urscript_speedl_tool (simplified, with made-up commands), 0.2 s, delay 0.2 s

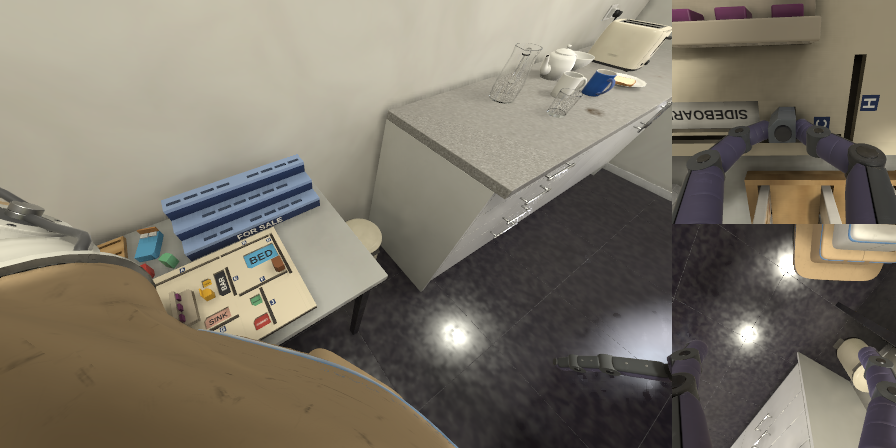R 393 384 14, 0 100 0, -88 0 48, 126, tips 0 -74 146, 0 74 147. L -470 625 141, 0 100 3, 53 3 -85, 15, tips 0 15 145, 0 -17 146. Base. Head 29 52. Camera 664, 0 79 62, 100 0 0

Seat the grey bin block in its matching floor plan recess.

right: speedl(in_tool([0.000, -0.004, 0.001, 0.00, 0.00, 0.00]), a=5)
right: rq_move(0)
right: set_thumb([0.000, 0.000, 0.000])
right: set_index([0.000, 0.000, 0.000])
left: speedl(in_tool([0.000, 0.003, 0.011, 0.00, 0.00, 0.00]), a=5)
left: rq_move(255)
left: set_thumb([0.000, 0.000, 0.000])
left: set_index([0.000, 0.000, 0.000])
set_base([0.000, 0.000, 0.00])
set_head([0.00, 0.00])
